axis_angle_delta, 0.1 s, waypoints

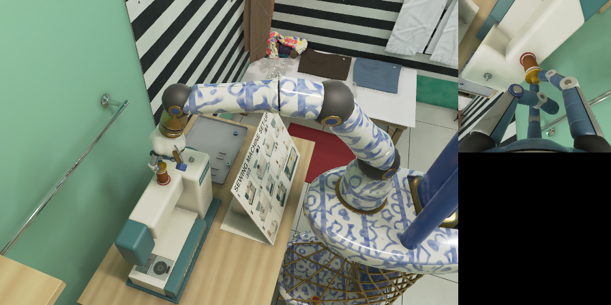R 657 100 355, 31 0 -95, 95 8 31, 23, tips 0 28 102, 14 7 148, -14 7 148. Base. Camera 391 650 1102, 9 -63 -77, -99 -13 -1

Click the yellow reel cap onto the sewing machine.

position: 0.0 0.0 -0.8; gripper: 2.0; thumb: 0.0 0.0 0.0; index: -0.2 0.0 -0.1; middle: 0.3 -0.1 -0.2
base: 0.0 0.0 0.0
